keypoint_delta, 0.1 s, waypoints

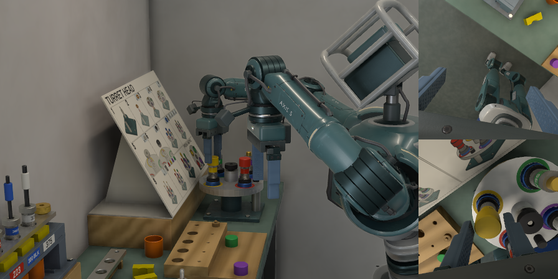R 5 505 1914, 0 100 0, 52 0 86, 41. L 102 377 1234, 0 100 0, -16 0 99, 110. Base. Camera 1670, 0 23 97, 100 1 0

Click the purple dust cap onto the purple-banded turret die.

R502478489500500498500501498 L499500500 B500500501
